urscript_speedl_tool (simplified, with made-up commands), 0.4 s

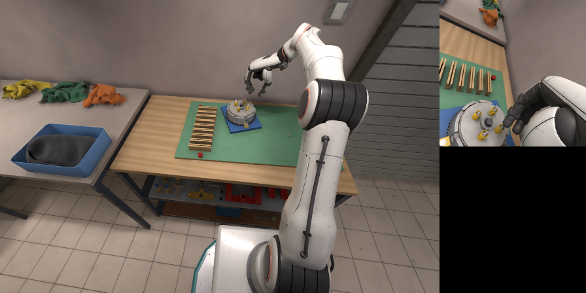R 178 505 748, -1 100 3, -81 -3 58, 28, tips 21 42 177, 34 91 178, 9 91 177, -14 57 94, -30 55 85. Base. Head 5 52. Camera 1466, 0 78 62, 100 0 0

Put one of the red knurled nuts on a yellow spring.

speedl(in_tool([-0.010, -0.013, 0.002, 0.00, 0.00, 0.04]), a=5)
rq_move(198)
set_thumb([0.000, -0.005, 0.000])
set_index([0.000, 0.005, 0.000])
set_middle([0.000, 0.007, 0.000])
set_ring([0.000, 0.000, 0.000])
set_little([0.000, 0.000, 0.000])
set_base([0.000, 0.000, 0.000])
set_head([0.00, 0.00])
